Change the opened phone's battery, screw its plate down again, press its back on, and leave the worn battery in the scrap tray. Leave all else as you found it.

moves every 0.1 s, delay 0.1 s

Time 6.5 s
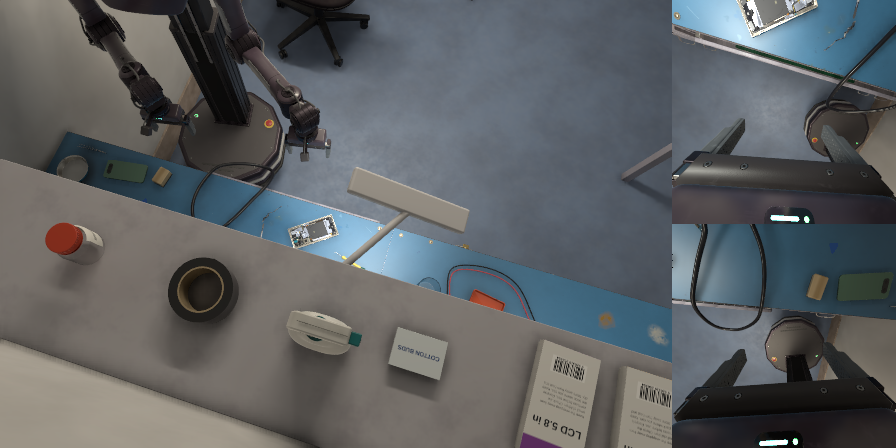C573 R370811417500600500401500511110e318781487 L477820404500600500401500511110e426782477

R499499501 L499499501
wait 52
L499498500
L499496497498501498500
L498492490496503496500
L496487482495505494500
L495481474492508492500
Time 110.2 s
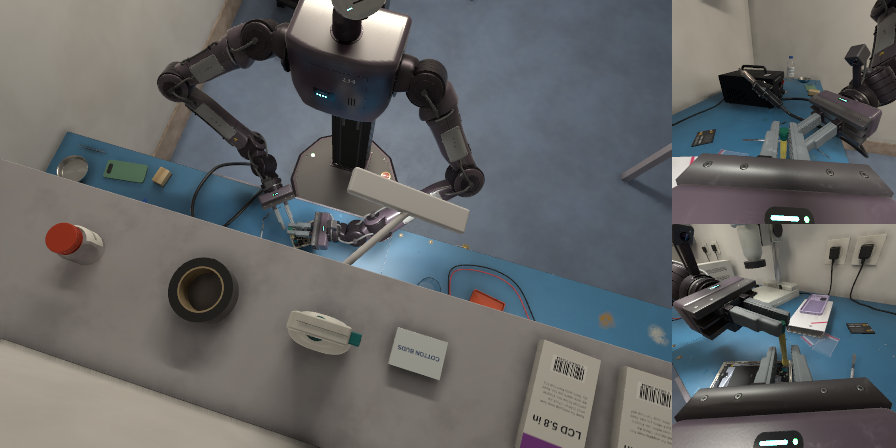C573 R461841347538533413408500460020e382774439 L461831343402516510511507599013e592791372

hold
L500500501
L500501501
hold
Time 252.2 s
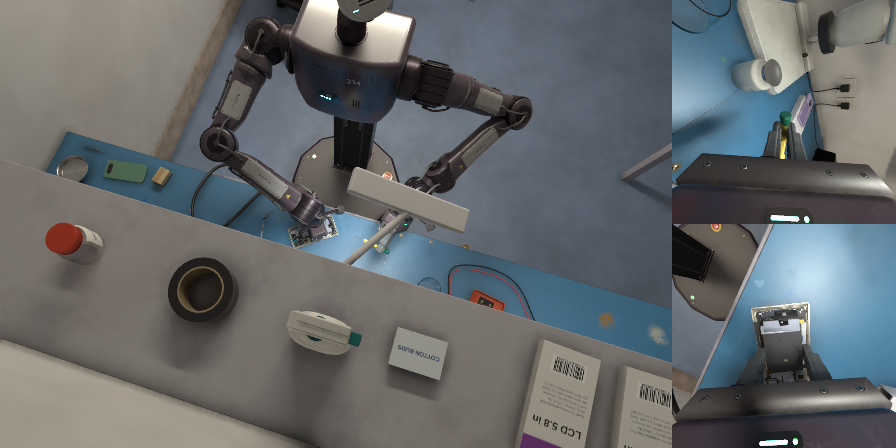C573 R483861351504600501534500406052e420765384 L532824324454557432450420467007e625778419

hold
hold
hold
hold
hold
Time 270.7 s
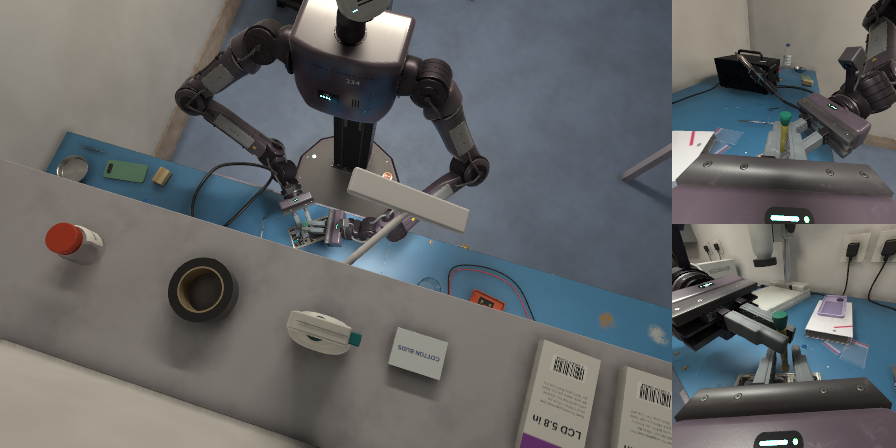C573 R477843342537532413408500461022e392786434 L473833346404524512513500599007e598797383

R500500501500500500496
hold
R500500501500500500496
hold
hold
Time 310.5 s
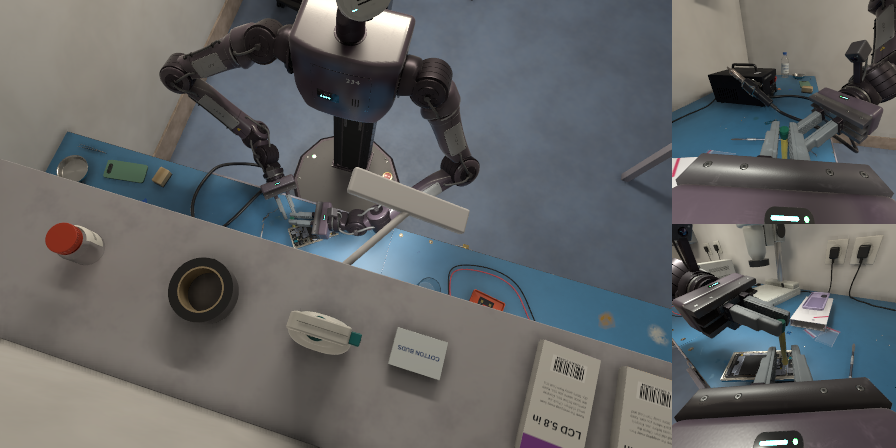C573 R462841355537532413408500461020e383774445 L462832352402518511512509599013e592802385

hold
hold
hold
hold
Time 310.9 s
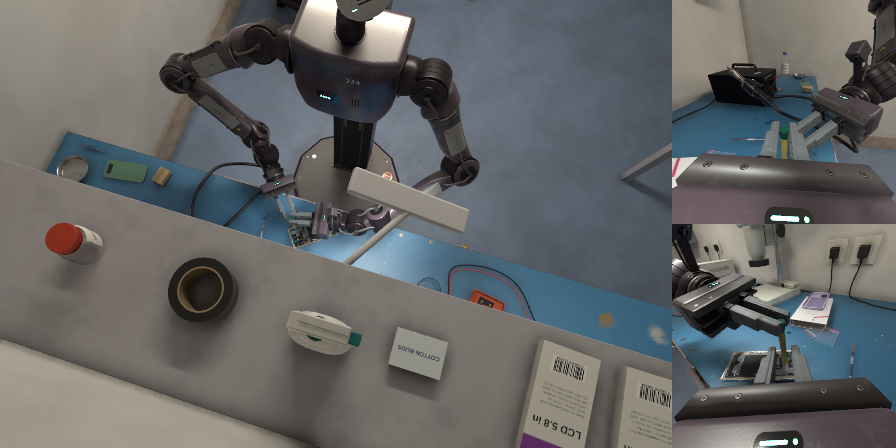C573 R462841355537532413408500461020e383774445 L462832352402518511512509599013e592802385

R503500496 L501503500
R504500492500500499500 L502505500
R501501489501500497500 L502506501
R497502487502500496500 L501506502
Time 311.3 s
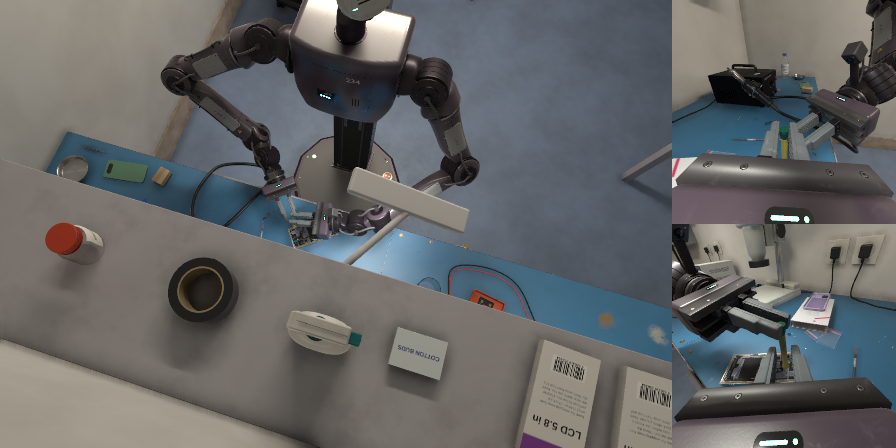C573 R462841352538532413408503461021e384775444 L462832352402517511512510599013e592802385

R501502481502500497500e502502486 L501507503
R506502475
R508504471
R508505473500501501500 L503507502501500498500
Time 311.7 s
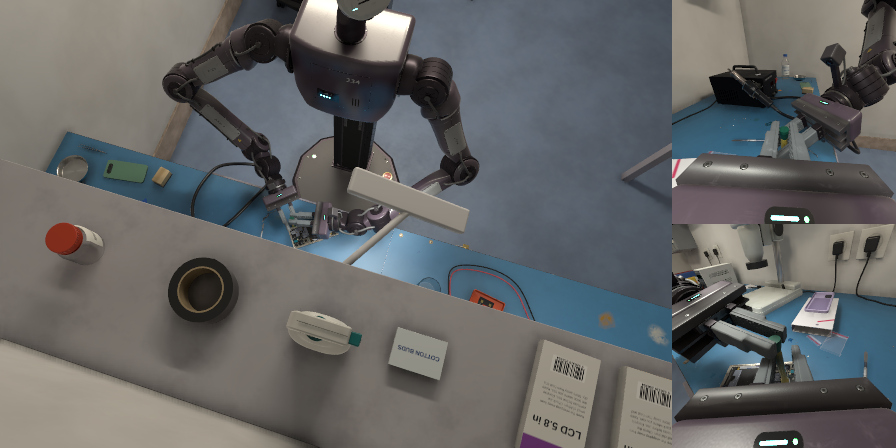C573 R466842343539532414408505460021e386778437 L462832352402517510512510599013e592802385

R511502485498501505500 L502507501
R513501501496501510500 L502506500
R506499517497500507500 L502507499
R495496525
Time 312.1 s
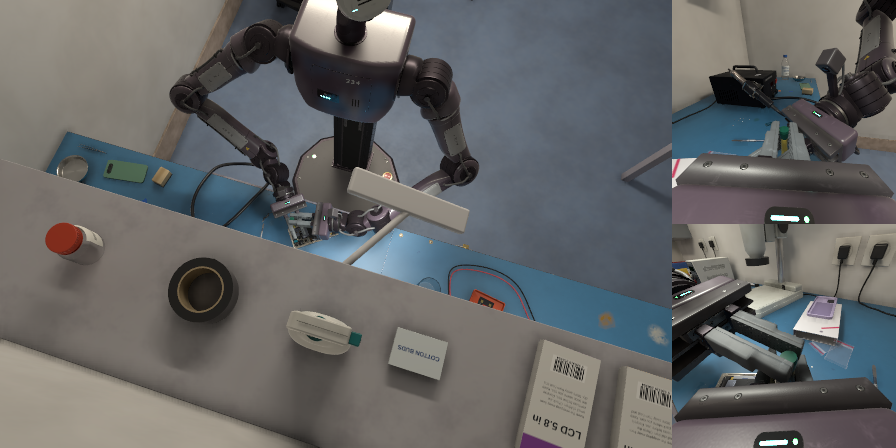C573 R469843342535532412408495461021e389781434 L462832352402516511513509599013e592802385

R493495530
R491494528500500499500
R488496516502500495500 L501507501
R487498500503500491500e493487503 L501507503
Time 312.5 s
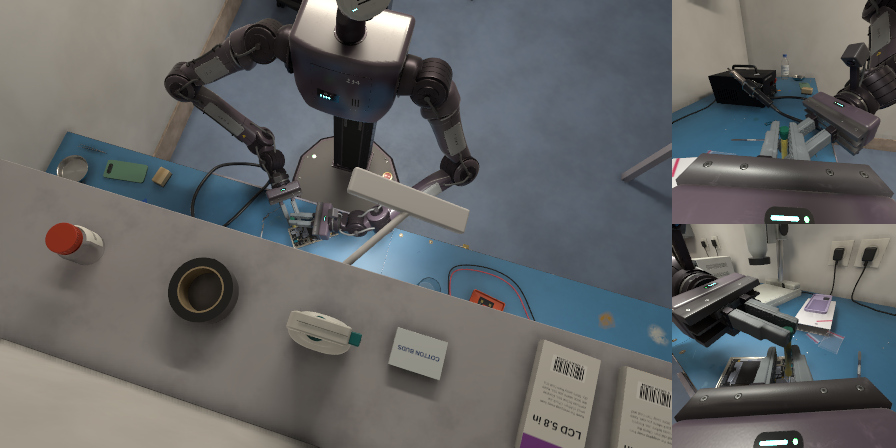C573 R464842352536533413408499461020e385777442 L462832352402516511512510599013e592802385

R494501484503500493500
R505503476 L502508503
R508504472500498500500
R510504475499495502500 L503508503
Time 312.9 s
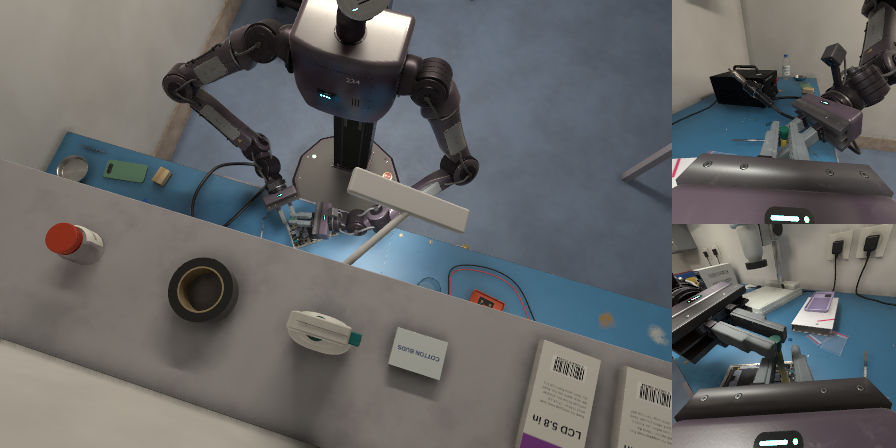C573 R467842342542532415410506458021e386777437 L462832352402516510511510599013e592802386

R514503487497493506500 L502508501
R516501501496492509500 L502508500
R511499510497493506500 L502508499
R502498511499496502500 L502508499
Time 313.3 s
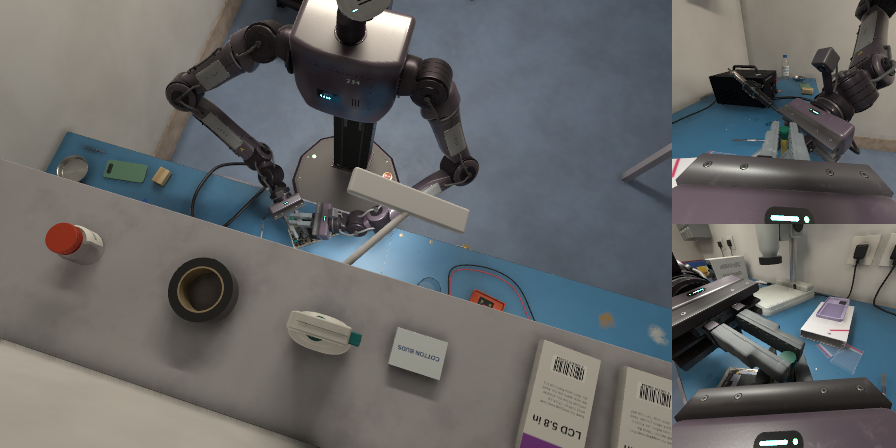C573 R471843341546532417414495450021e387778433 L462832352402515511512510599013e592802385

R499498512500497500500 L501508498
R499498512
R499497512 L501508497
R499498512500501500500 L501508496
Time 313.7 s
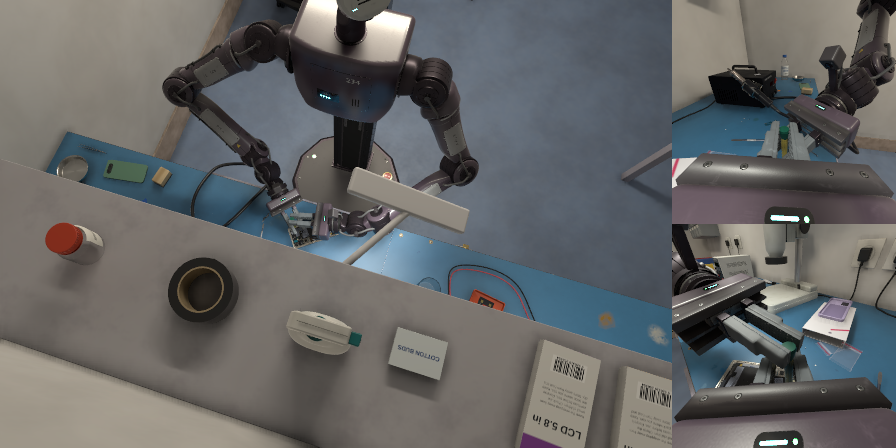C573 R469842345548532418415495448021e385776436 L462832352402516511513509599013e592802385

R498499510500506500500
R498500509500512500500
R499499509500514500500e507513501
R499499509501513500500
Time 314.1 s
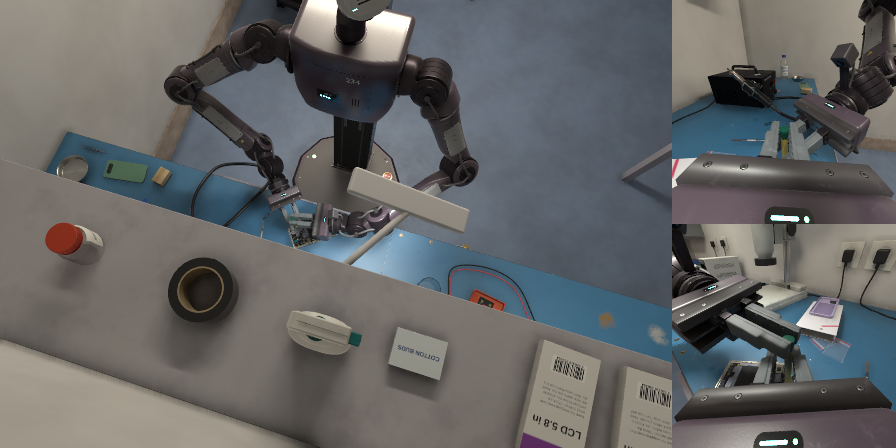C573 R467842347535532412408495461021e387779438 L462832351402516512513509599013e592802385

R499500508501505500500 L501507499
R498500509500496499500 L501507502
R492498518501494497500 L501504503
R486496525502497496500 L501502502
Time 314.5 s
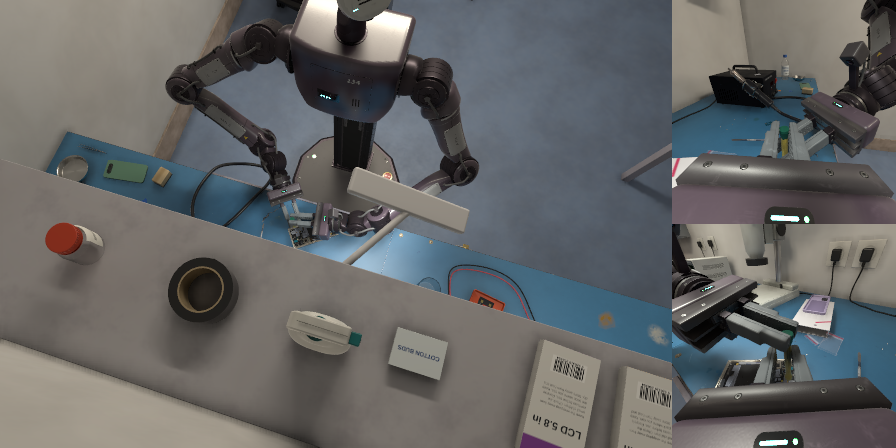C573 R465842351536533412408497461020e385777441 L462832352402516510512510599013e592802385

R489497518501500497500
R497498507
hold
hold
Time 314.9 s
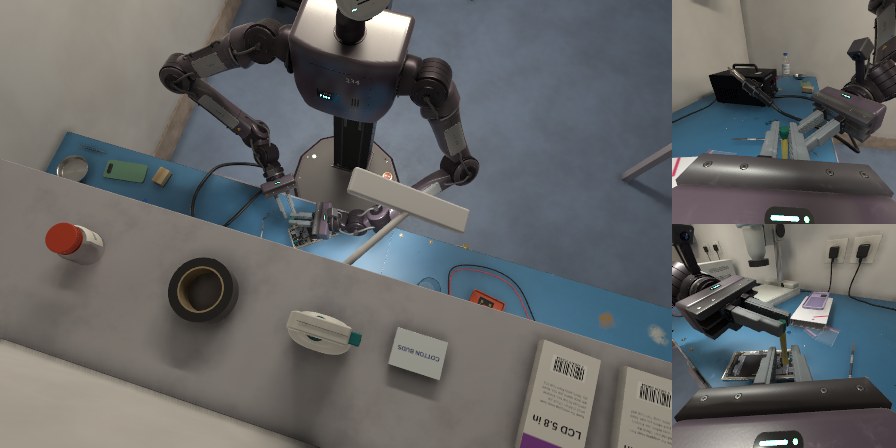C573 R462841356537533413408500461020e383774445 L462832352402517510512510599013e592802385

L501502501
hold
hold
hold
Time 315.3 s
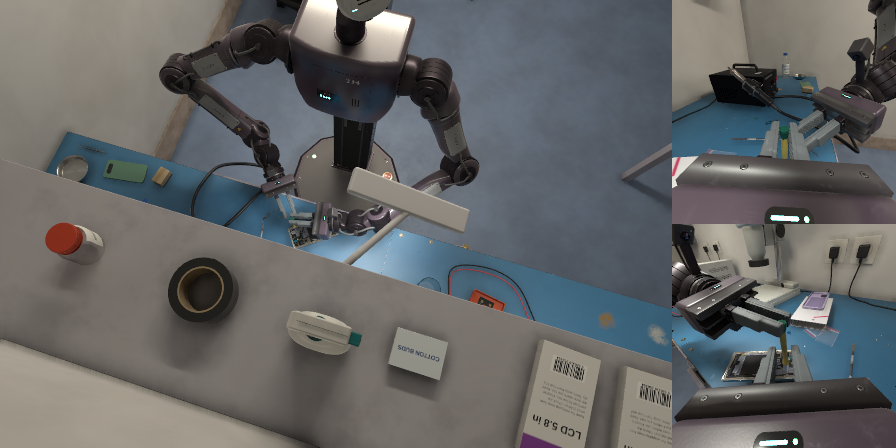C573 R462841356537533413408500461020e383774445 L462832352402517510512510599013e592802385

L501501501
L502499502
L501496502499500500500
R496500499 L496495499
R491500497 L491496497
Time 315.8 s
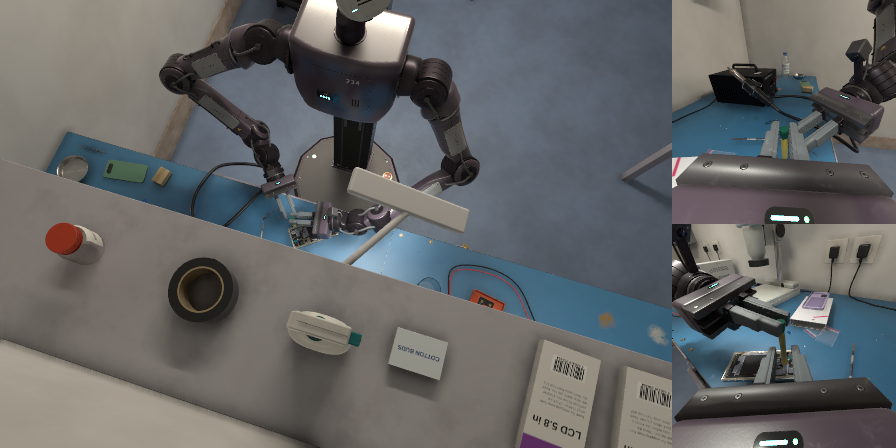C573 R461841355536533413408500461020e383773445 L461831351402518510512510599013e592802385

R491500497 L491499497
R494499498 L494500498
L498500499
hold
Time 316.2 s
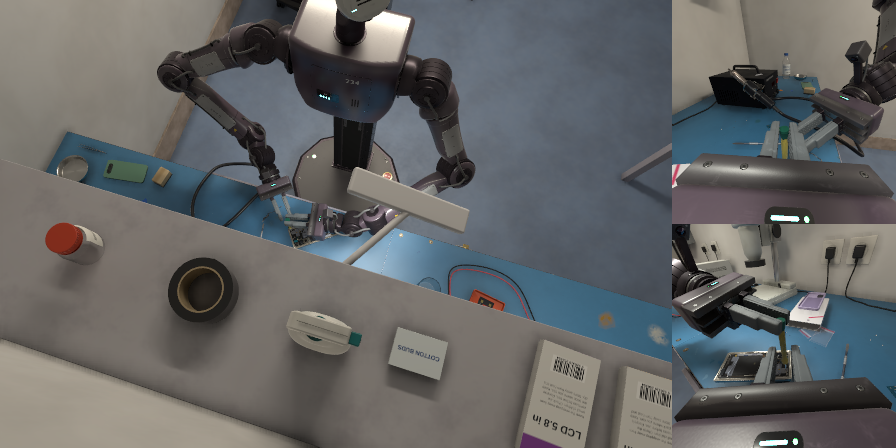C573 R458841354537532413408500461020e383772446 L458831350402518510512510599013e589803384

hold
hold
hold
hold
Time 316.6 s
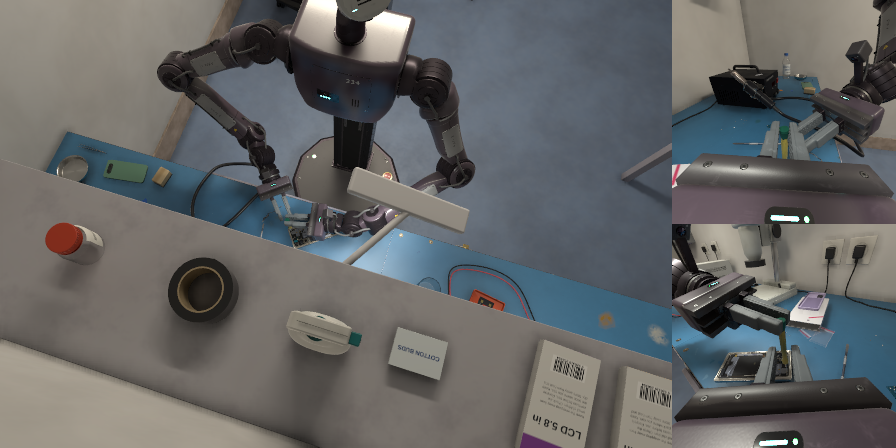C573 R458841354537533413408500461020e383772446 L458831350402518510512510599013e589803384

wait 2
L501500501
L501501501
L501502501
hold
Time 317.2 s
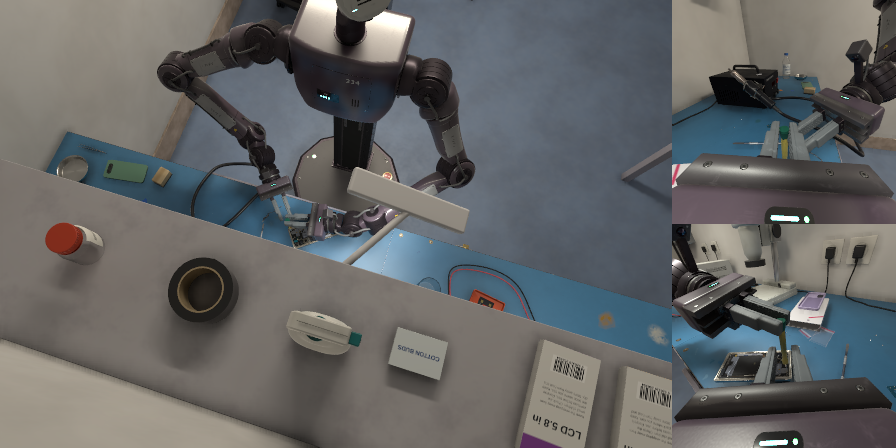C573 R458841354537533413408500461020e383772446 L459832350402518510512510599013e589803384

L500501501
hold
hold
hold
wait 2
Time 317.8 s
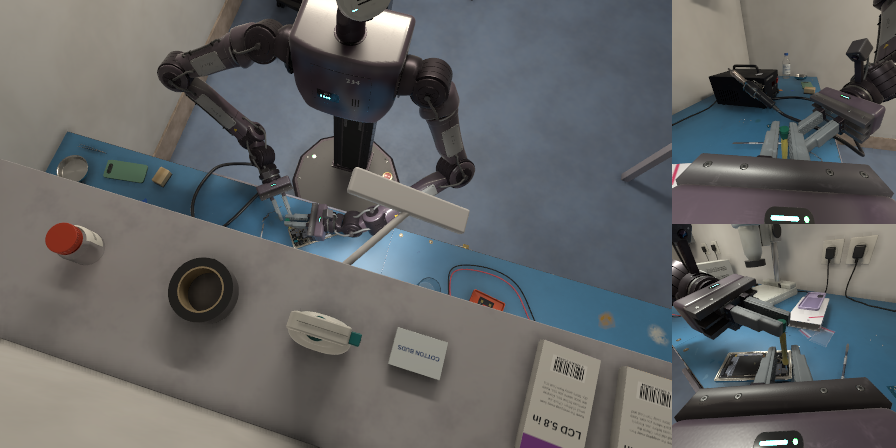C573 R458841354537533413408500461020e383772446 L458832350402517510512510599013e589803384

hold
hold
hold
R502500496 L501503501
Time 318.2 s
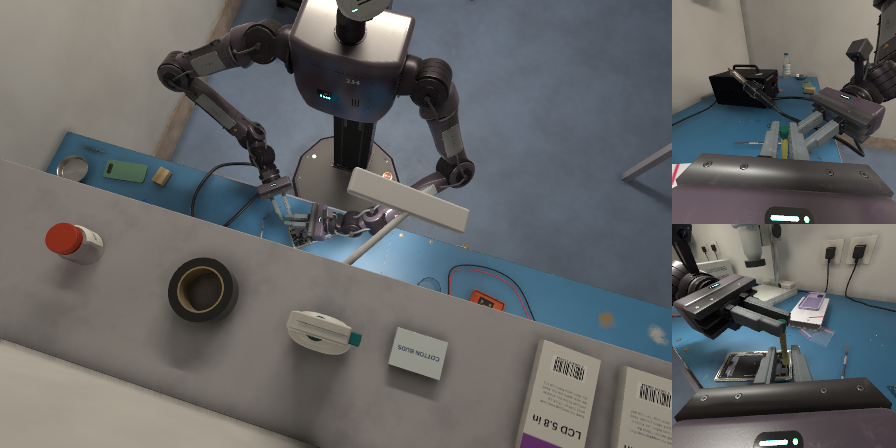C573 R458841354537533413408500461020e383772446 L458832350402517510512510599013e589803384

R503501491500500499500 L501505501
R501501489501500497500 L501506502
R498501487502500496500 L502507502
R502502481501500497500 L502507503
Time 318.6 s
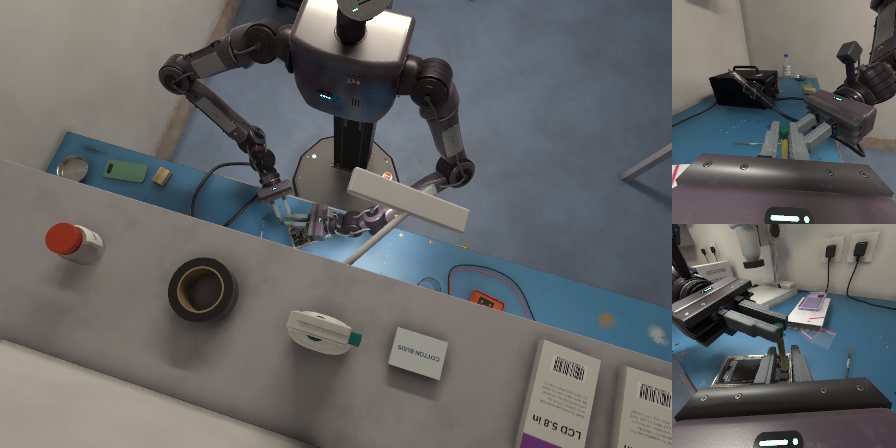C573 R459842350538532414408504461021e383773443 L458832351402516510512511599013e589803384

R506503474500500499500e506509480
R508504471e507509477
R508504473500501502500 L502507502
R511503486498501506500 L502507501
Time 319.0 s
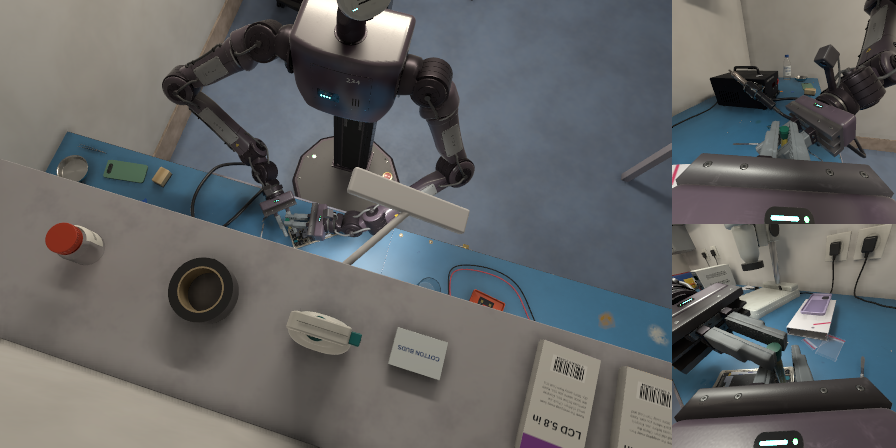C573 R464843339539532414408505461021e386777435 L458832351402516510511511599013e589803384

R513501501496501509500 L502507499
R507498517497500506500
R495496525 L502507499
R492495530
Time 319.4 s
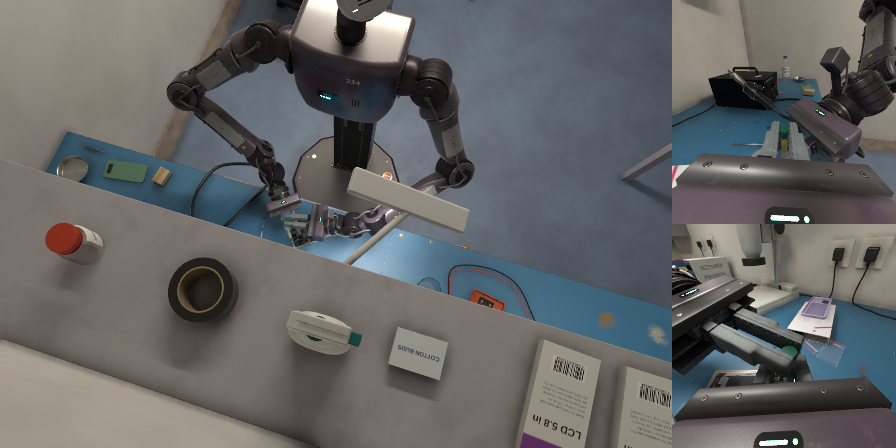C573 R464843345535532412408495461021e387778436 L459832350402515511513510599013e589803384

R491495528 L500507499
R489496515502499495500 L501507501
R487498500504500491500 L502507503
R493501485503500494500 L502508503
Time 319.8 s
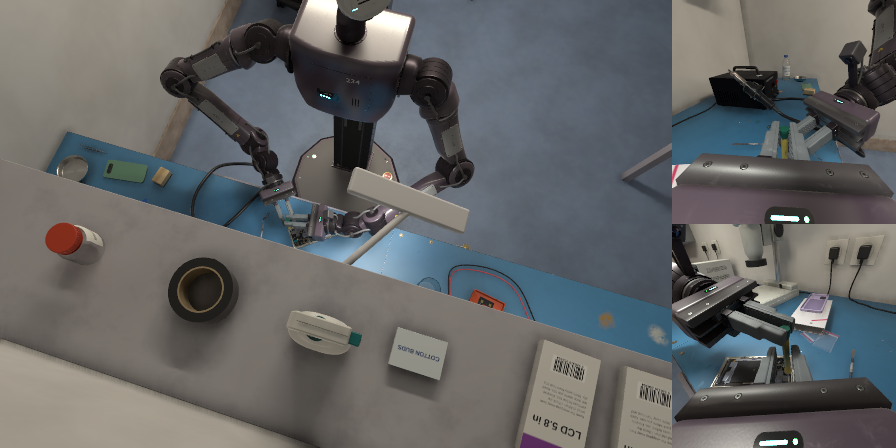C573 R459841349538532413408503461020e383773442 L458832351402516510512511599013e589803384

R505503477e504505482
R509504472500498500500
R511504475500496501500
R514503488498493505500 L502508501
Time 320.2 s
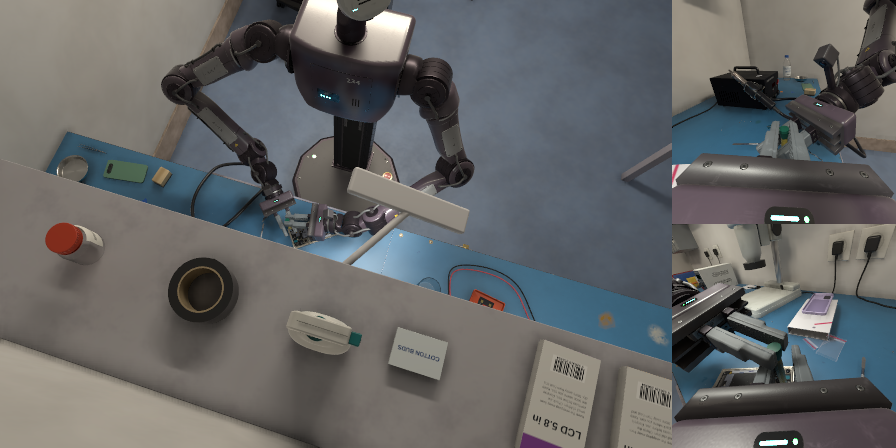C573 R464843339543532416410504456020e386776435 L458832350402515510511511599013e589803384

R516501501495492509500 L502508499
R512499509496493507500
R502499511499495503500 L502508499
R499498513 L501508498
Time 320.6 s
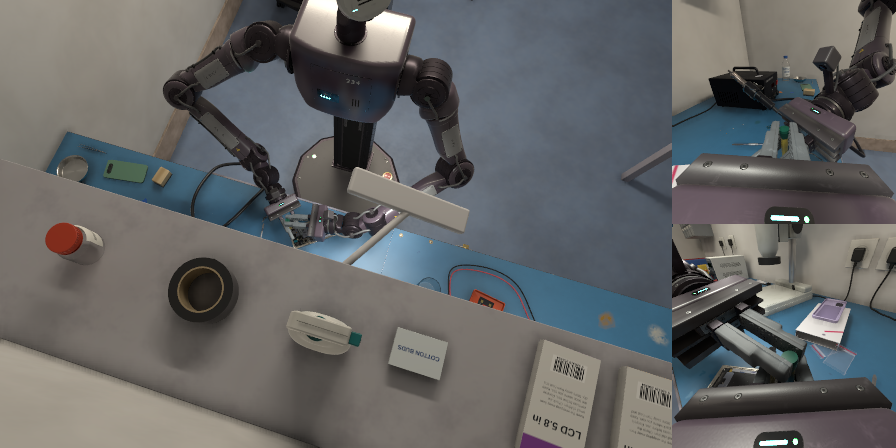C573 R467843341547532418415495448021e386776434 L458832350402515511512511599013e589803384

R498498512 L501508497
R499498512
R500497511500501499500 L501508496
R500497509500506499500 L501508496
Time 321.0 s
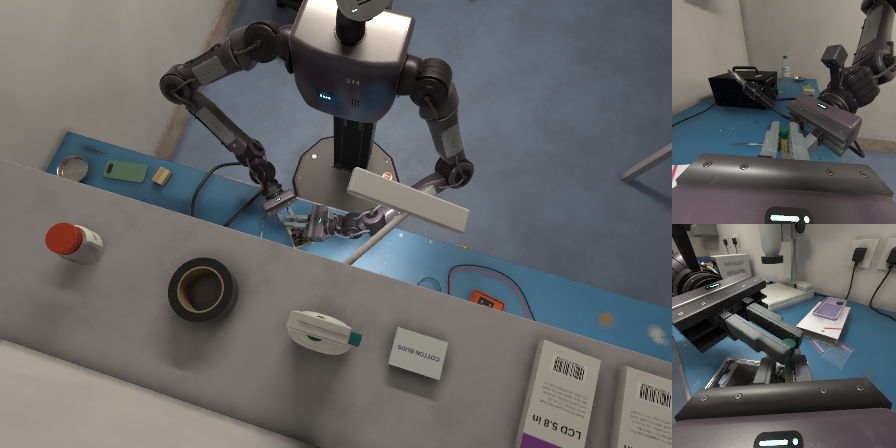C573 R465842344546532417414495450021e384774437 L458832350402515511513510599013e588803383

R499498508500511500500
R499499509500514500500 L501508496
R499499509500513500500
R499500508500505500500 L501508499
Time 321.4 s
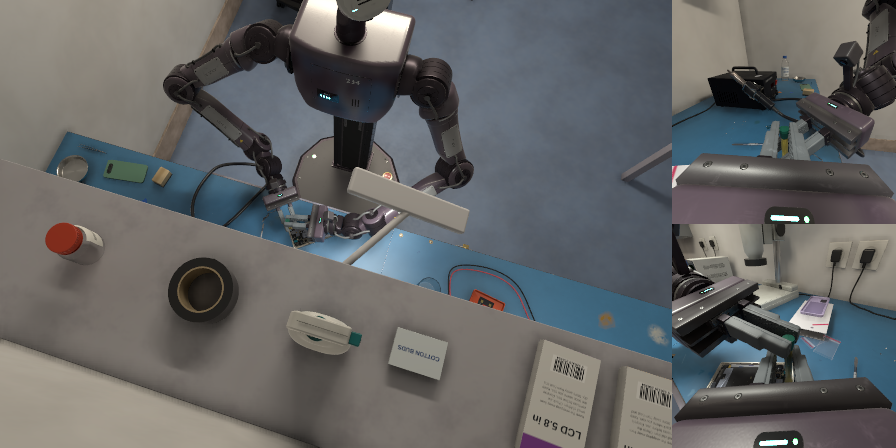C573 R463842346531532410406495466021e386778438 L458832350402515511513510599013e588803383

R498499510500496499500 L501507501
R492498518501494497500e490482511 L501505502
R486496524502498496500 L501503501
R489497518501500497500 L501502501
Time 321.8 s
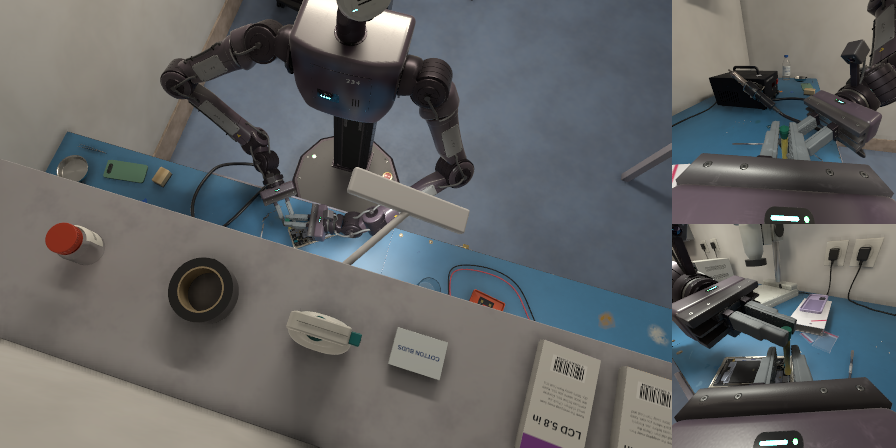C573 R459841353536533413408499461020e383773443 L458832350402516510512510599013e589803384

L502502501
hold
hold
hold
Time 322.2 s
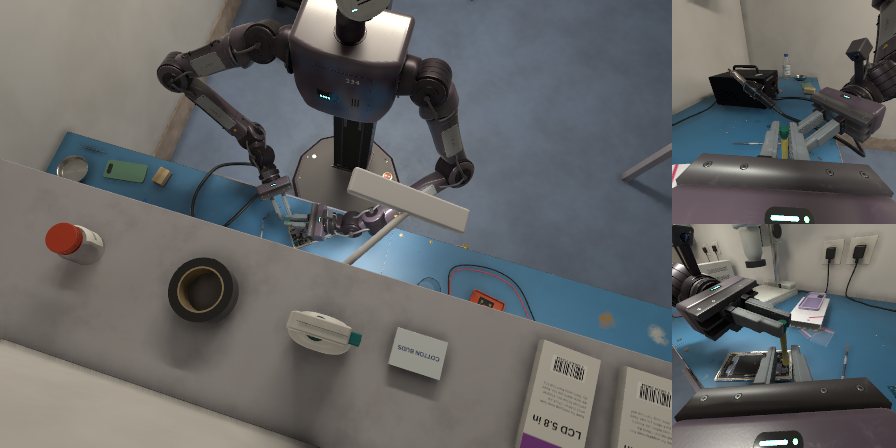C573 R458841354537532413408500461020e382772445 L458832350402516510512510599013e589803384

hold
hold
hold
R502499501 L503499501500500500500
R503499499 L504496500
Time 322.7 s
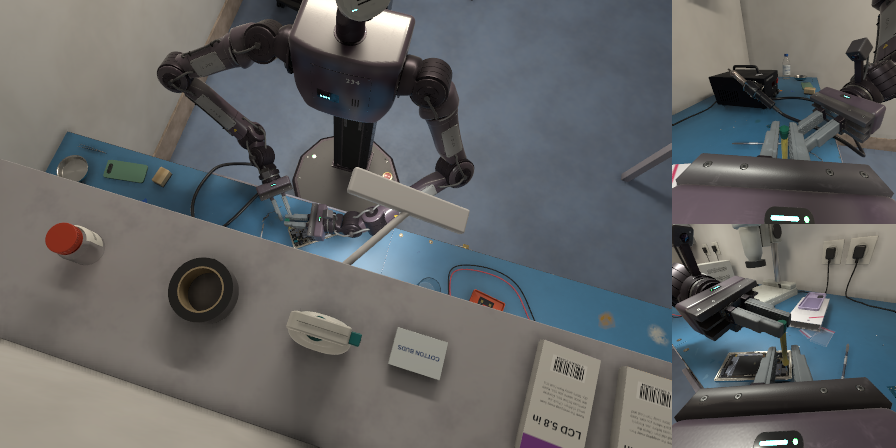C573 R458841354537532413408500461020e383772445 L458832351402516510512511599013e589803384

R505500492 L505495492499500500500
R505500484 L505496484
R505500483 L505499483
R504499487 L505500486
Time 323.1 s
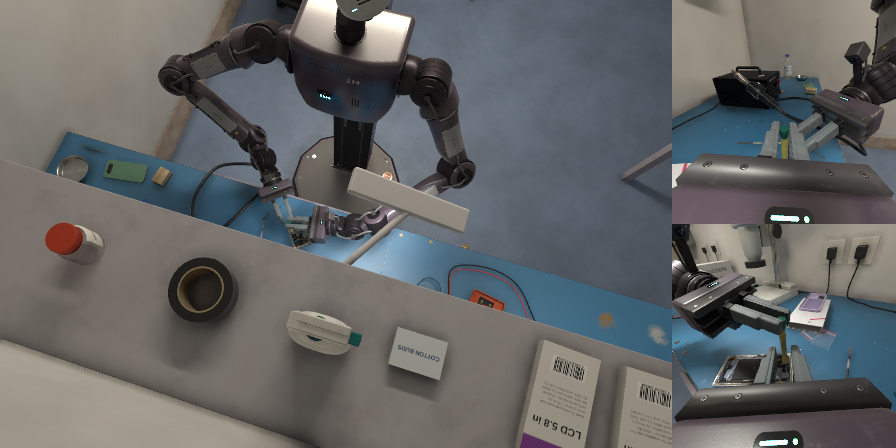C573 R460841349537532413408500461020e384774441 L460831345402517510512511599013e589802382

R503499494 L503500494
R501499499
hold
hold
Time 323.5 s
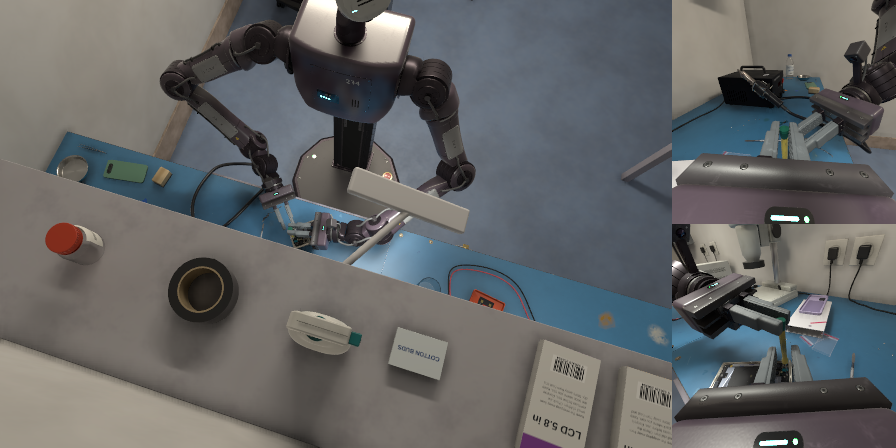C573 R461841347537532413408500461020e384774440 L461831343402517510512511599013e589801381

hold
hold
L501499500
hold
hold
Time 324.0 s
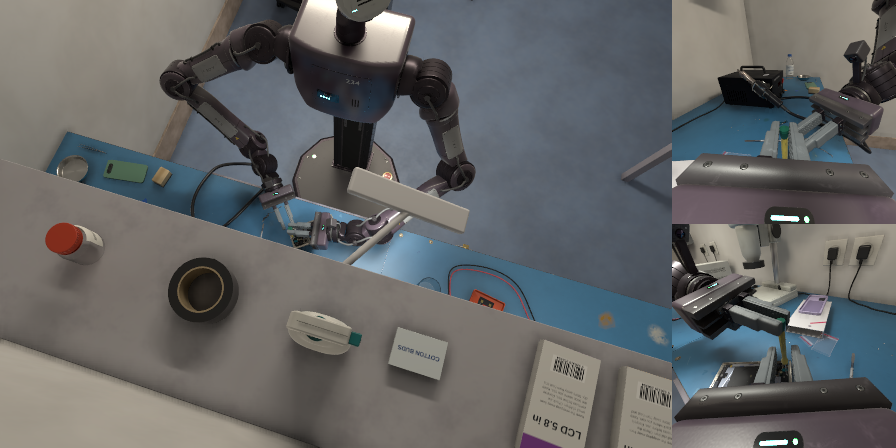C573 R461841347537532413408500461020e384774440 L461831343402517510512511599013e589801381

hold
hold
L501500501
L501501501
L500502501
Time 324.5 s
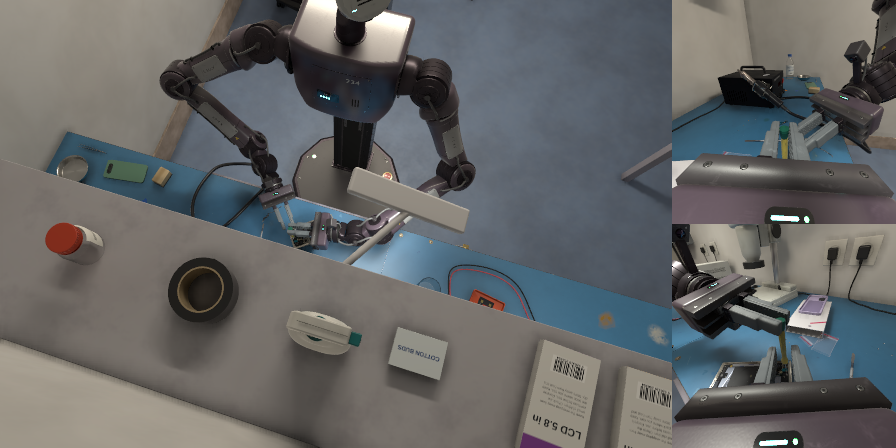C573 R461841347537532413408500461020e384774440 L461832343402517510512511599013e589801381

L500502501
hold
hold
hold
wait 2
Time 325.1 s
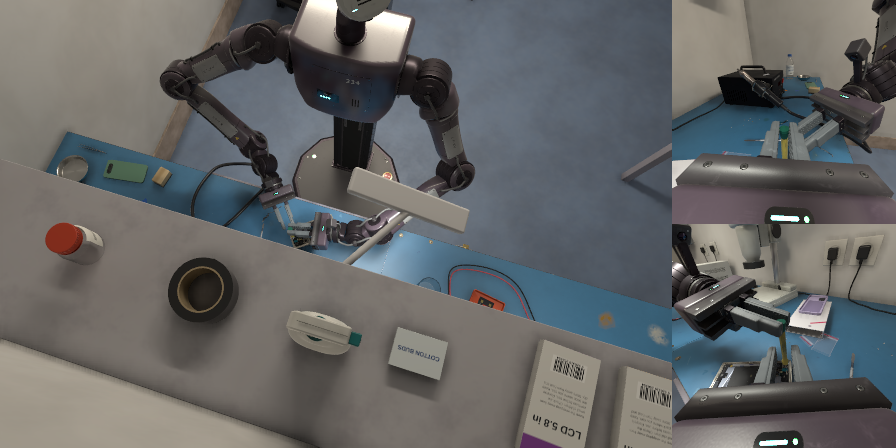C573 R461841347537532413408500461020e384774440 L461832343402516510512511599013e589802381

hold
hold
hold
R501499500
R503500496 L501503501
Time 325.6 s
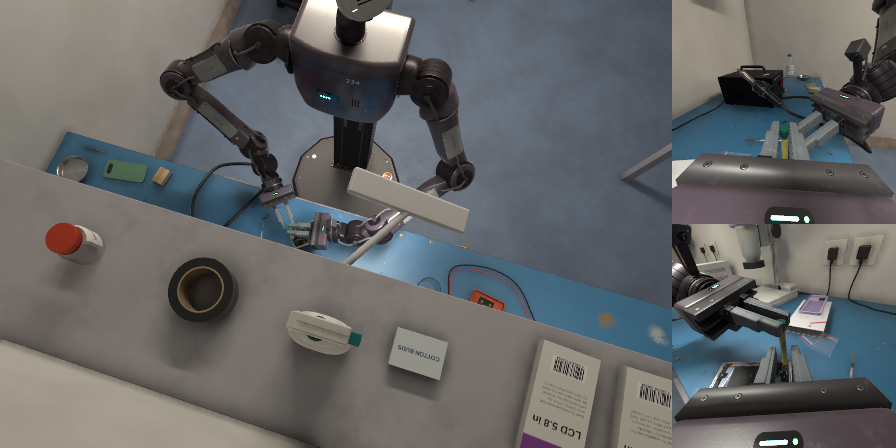C573 R461841347537532413408500461020e384774440 L461832343402516510512511599013e589802381

R504501492 L501505501
R501501489501500497500 L502506502500500500500
R497501486502500495500
R501502481502500497500 L501507503
